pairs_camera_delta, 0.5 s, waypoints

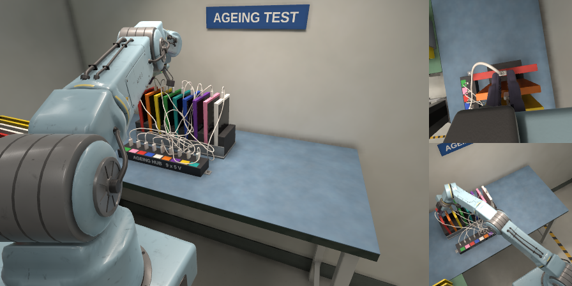R -273 -248 989, -56 58 60, 37 -47 80, 11. Camera 1271, 0 -89 -45

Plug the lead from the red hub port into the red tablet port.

position x=+0 y=+7 z=+4 rotation rx=-1.4 ry=-0.3 rz=+0.7 grip=-11
